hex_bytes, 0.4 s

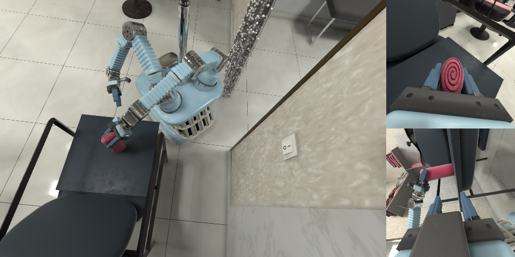R -357 970 562, 28 0 -96, 0 100 0, 47. L -317 833 272, -68 57 -45, -55 0 83, 45. Camera 1461, 9 92 39, 100 -10 0

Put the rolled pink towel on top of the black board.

8008008008008008008037FA80080980D81680A004
